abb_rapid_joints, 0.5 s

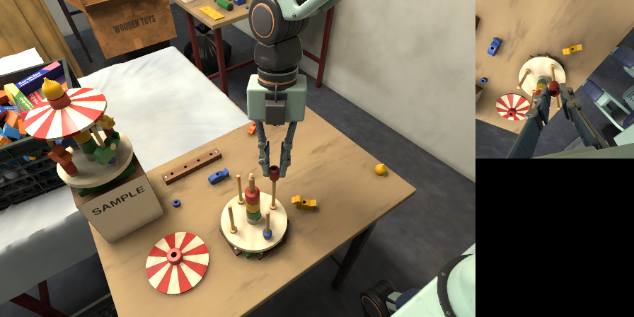R joints 7 18 18 115 2 54 -131, 409 91 196, -14 11 -98, -64 -77 1, 20. Torso joints 355. Base. Camera 105 330 656, 59 -31 -75, -53 -85 -7
MoveAbsJ [7.5,18.3,18.5,115.1,2.1,54.3,-131.1], vmax, fine, tool0;
g_MoveTo 19.7;
Set_torso [355.2];
Set_base [0.0,0.0,0.0];

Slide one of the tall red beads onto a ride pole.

MoveAbsJ [7.1,22.4,18.1,117.3,1.0,47.8,-130.9], vmax, fine, tool0;
g_MoveTo 10.2;
